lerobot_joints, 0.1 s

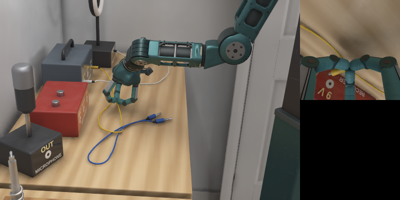R joints -58 14 76 -46 -67 -87, 400 354 29, 22 25 -94, -93 34 -12, 4, tips 0 -10 137, 7 4 136, -10 6 137. Torso joints 841. Base. Camera -746 840 649, 79 -42 -44, -46 -89 3
{"j1.pos": -57.5, "j2.pos": 14.2, "j3.pos": 75.7, "j4.pos": -45.8, "j5.pos": -66.9, "j6.pos": -86.8, "grip.pos": 2, "thumb_x.pos": 0.0, "thumb_y.pos": -10.0, "thumb_z.pos": 136.8, "index_x.pos": 7.4, "index_y.pos": 4.3, "index_z.pos": 136.2, "middle_x.pos": -10.1, "middle_y.pos": 5.8, "middle_z.pos": 137.3, "t1.pos": 840.7, "forward.pos": 0.0, "left.pos": 0.0, "turn_left.pos": 0.0}

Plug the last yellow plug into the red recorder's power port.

{"j1.pos": -55.9, "j2.pos": 17.8, "j3.pos": 71.7, "j4.pos": -42.1, "j5.pos": -63.2, "j6.pos": -99.8, "grip.pos": 1, "thumb_x.pos": 0.0, "thumb_y.pos": -8.5, "thumb_z.pos": 135.9, "index_x.pos": 7.3, "index_y.pos": 4.2, "index_z.pos": 136.4, "middle_x.pos": -7.8, "middle_y.pos": 4.7, "middle_z.pos": 135.7, "t1.pos": 840.7, "forward.pos": 0.1, "left.pos": 0.0, "turn_left.pos": 0.0}
